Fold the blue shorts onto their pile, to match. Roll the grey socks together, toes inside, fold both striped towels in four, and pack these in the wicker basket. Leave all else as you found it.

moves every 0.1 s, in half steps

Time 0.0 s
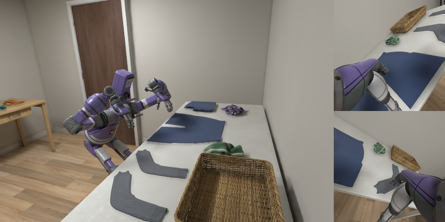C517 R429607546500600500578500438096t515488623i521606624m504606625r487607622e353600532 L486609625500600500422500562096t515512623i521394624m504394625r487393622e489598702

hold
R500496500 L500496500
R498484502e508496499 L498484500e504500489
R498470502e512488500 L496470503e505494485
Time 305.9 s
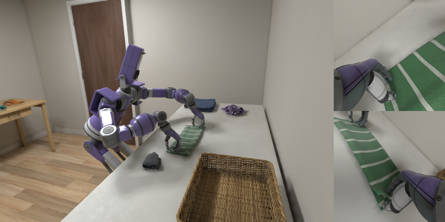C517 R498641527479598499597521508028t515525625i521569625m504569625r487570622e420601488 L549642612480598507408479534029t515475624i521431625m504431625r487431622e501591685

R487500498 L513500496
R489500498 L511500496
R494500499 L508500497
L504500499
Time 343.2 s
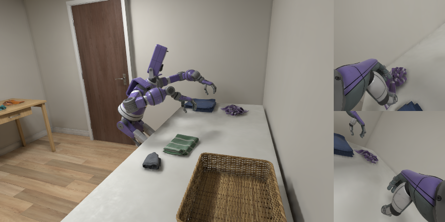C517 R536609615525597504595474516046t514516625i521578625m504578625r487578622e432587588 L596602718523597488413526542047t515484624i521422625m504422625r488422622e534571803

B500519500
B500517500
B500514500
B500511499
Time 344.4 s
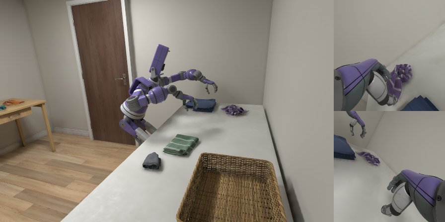C517 R539609624525597504595474516046t514516625i521578625m504578625r487578622e435587597 L602602728522597488414525543049t515485624i521421625m504421625r488421622e538571812

L544518517502508502500
L548524520503510504500
L548528520503510504500
L546530516503510504500
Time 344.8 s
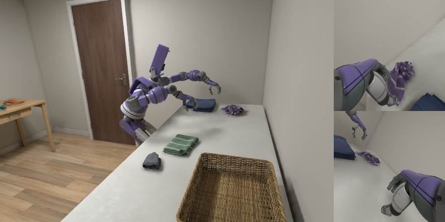C517 R539609624525597504595474516046t514516625i521578625m504578625r487578622e435587597 L611607732519597489416522550051t515486624i521420625m504420625r488420622e539573811

L543534515503510504500
L541538513503510504500
L539540511502510502500
L536542508502512502500
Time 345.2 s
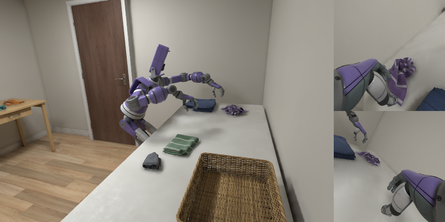C517 R539609624525597504595474516046t514516625i521578625m504578625r487578622e435587597 L620615735516598489420519556051t515486624i521420625m504420625r488420622e541576808

L533546504503512504500
L528548499501510504500e516512475
L526552497500508502500
L522554498502508500500
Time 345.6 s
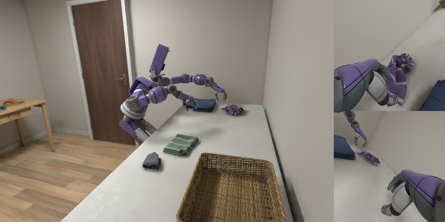C517 R539609624525597504595474516046t514516625i521578625m504578625r487578622e435587597 L626624735513599489424517562051t515486624i521420625m504420625r488420622e544579803

L516556499502508502500
L510554500
L504554499500504500500
L502552500
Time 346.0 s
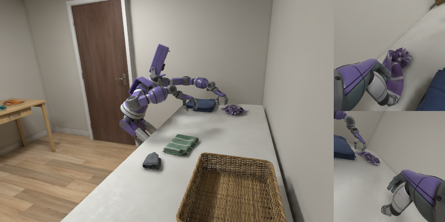C517 R539609624525597504595474516046t514516625i521578625m504578625r487578622e435587597 L628636735511599490426515566051t515486624i521420625m504420625r488420622e546584800

L500544498
L500532498
L500524500
hold
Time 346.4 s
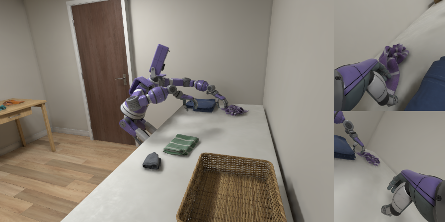C517 R539609624525597504595474516046t514516625i521578625m504578625r487578622e435587597 L628643734512599489427516566051t515486624i521420625m504420625r488420622e546588799

L500504500
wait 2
Lt500495500i500505500m500505500r500505500
L500504500500500502500
L502504498m500505500r500505500
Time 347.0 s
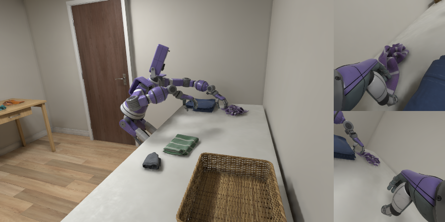C517 R539609624525597504595474516046t514516625i521578625m504578625r487578622e435587597 L628644735511599490427515566045t515484624i521424625m504424625r488423622e546588798

L502504498502500502500t500495500i500505500m500505500r500505500
L502504498t500496500m500505500r500505500
Lt500496500i500504500m500505500r500505500
L502502498500500502500t500495500i500504500m500505500r500505500
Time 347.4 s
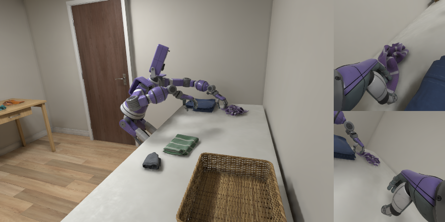C517 R539609624525597504595474516046t514516625i521578625m504578625r487578622e435587597 L628644734510599491427514566037t515481624i521429625m504429625r488429622e547588797

L504502497t500495500i500504500m500505500r500505500
Lt500495500i500504500m500505500r500505500
L502502500502500500500t500495500i500504500m500505500r500505500
L502502500t500495500i500504500m500505500r500505500
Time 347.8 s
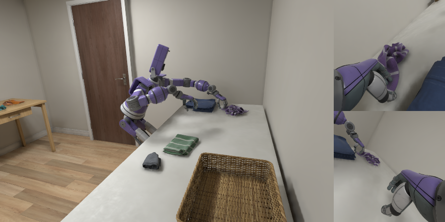C517 R539609624525597504595474516046t514516625i521578625m504578625r487578622e435587597 L629644734509599491426513567027t515476625i521433625m504435625r488435622e547588796

L502502498502500502500t500495500i500504500m500505500r500505500
L502502498t500494500i500504500m500505500r500505500
Lt500494500i500504500m500505500r500505500
L502502500500500502500t500494500i500504500m500505500r500505500
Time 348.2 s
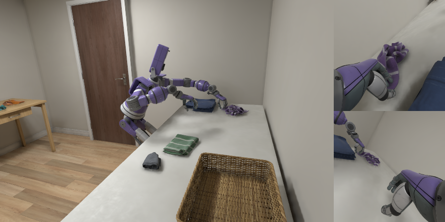C517 R539609624525597504595474516046t514516625i521578625m504578625r487578622e435587597 L629644734509599493426511567015t515470625i521438625m504441625r488441622e548588795

Lt500494500i500505500m500505500r500505500e503492495
L502500498t500494500i500505500m500506500r500505500
Lt500494500i500505500m500506500r500505500
Lt500493500i500505500m500506500r500506500
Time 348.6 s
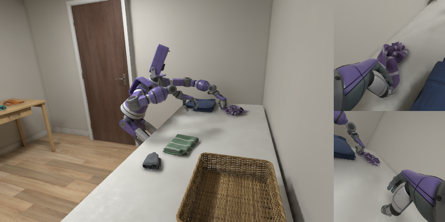C517 R539609624525597504595474516046t514516625i521578625m504578625r487578622e435587597 L629644733508599493426511567004t515464625i521443626m504447626r488447622e548587795

Lt500493499i500506500m500507499r500506500
Lt500491499i500506500
Lt500492499i500506499
Li500506498
